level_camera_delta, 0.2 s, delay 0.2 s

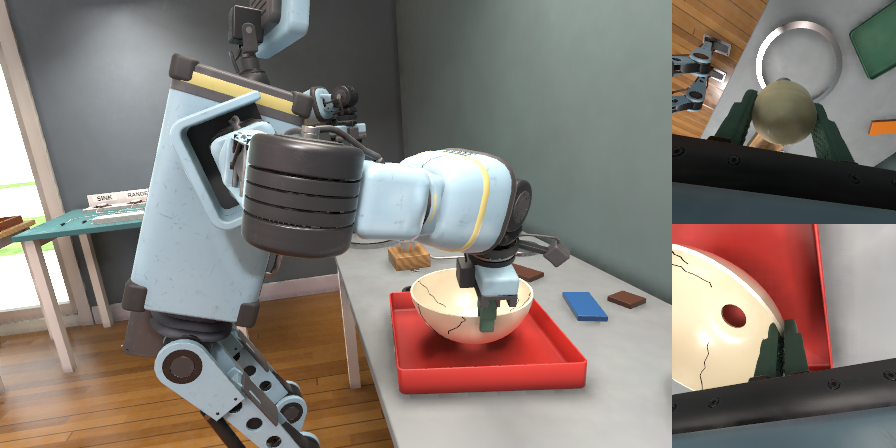R 200 338 588, 1 98 22, -9 22 -97, 4. L 30 170 1382, -1 100 0, 89 1 46, 55. Base. Camera 438, -3 26 96, 100 10 0

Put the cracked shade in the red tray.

R499526501503499500496 L500500500500500500495 B500500500
